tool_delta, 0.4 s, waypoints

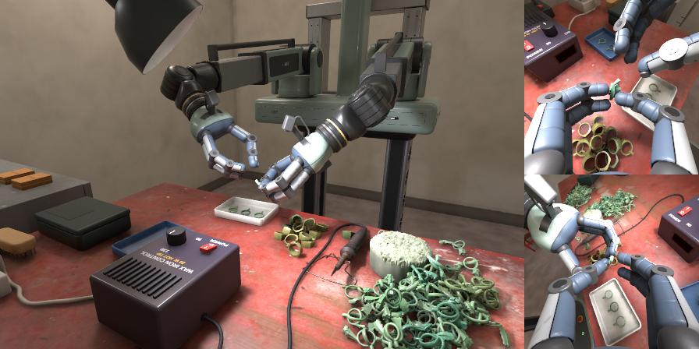R -35 166 577, 60 60 -53, -77 24 -59, 16, tips 0 -17 145, 12 16 147, -12 16 147. L -3 213 554, -78 61 -11, -13 0 99, 5, tips 0 13 129, 12 -11 130, -12 -8 130. Camera 1048, 0 31 95, 100 2 0

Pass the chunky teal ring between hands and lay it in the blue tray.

R500500540499499503499t500500500i500500500m500500500 L500500500500500500499t500499499i500501500m500500500
